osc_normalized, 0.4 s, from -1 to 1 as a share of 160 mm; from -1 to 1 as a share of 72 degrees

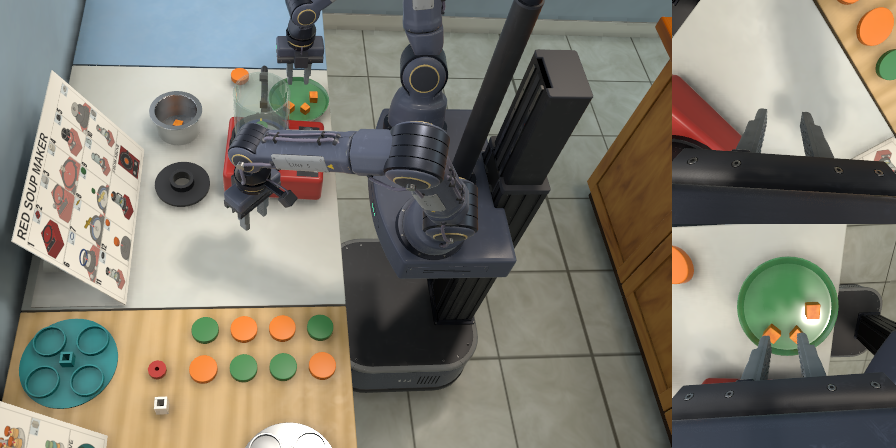R 351 -275 958, 0 0 -100, -100 -5 0, 30. L 461 179 1013, 0 0 -100, 71 71 0, 38. Base. Camera 442 945 2168, -11 -54 -83, -99 6 9

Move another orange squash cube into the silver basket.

[-0.230, -0.089, -0.153, 0.005, -0.002, 0.027, 0.46, 0.000, 0.000, 0.000, 0.000, 0.000, 0.000, 0.30, 0.000, 0.000, 0.000]
